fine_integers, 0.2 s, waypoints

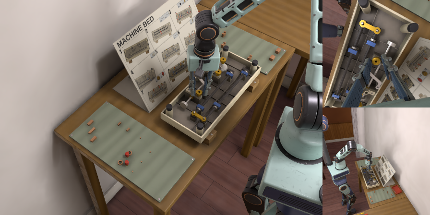R 378 -149 106, 0 0 -100, 90 43 0, 30. Base. Camera 160 663 1093, 25 -56 -79, -92 -40 -1
37773,-14887,10647,16716,26541,23,3025,0,0,0

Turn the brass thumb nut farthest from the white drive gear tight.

37773,-14888,10647,9930,29758,41,3022,-18,-22,0
